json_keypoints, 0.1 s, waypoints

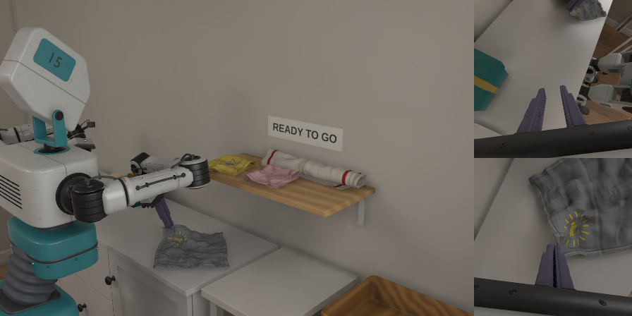R 458 -20 101, 33 -7 -94, -88 -38 -28, 2. L 388 357 206, 6 -53 -85, -82 -51 26, 30. Base. Camera -529 -1360 839, 68 68 -29, 71 -71 -1
{"right": {"points": [418.7, -11.5, 214.4, 467.7, -16.2, 104.5, 448.3, -24.5, 98.4]}, "left": {"points": [381.5, 419.8, 308.2, 368.0, 343.8, 213.0, 408.9, 369.3, 200.0]}, "base": [0.0, 0.0, 0.000]}

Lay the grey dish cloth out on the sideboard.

{"right": {"points": [420.3, 0.4, 212.9, 470.7, -4.3, 103.4, 449.2, -13.6, 96.6]}, "left": {"points": [381.6, 419.0, 307.7, 368.1, 343.1, 212.5, 409.0, 368.6, 199.4]}, "base": [-0.1, 0.1, 0.000]}
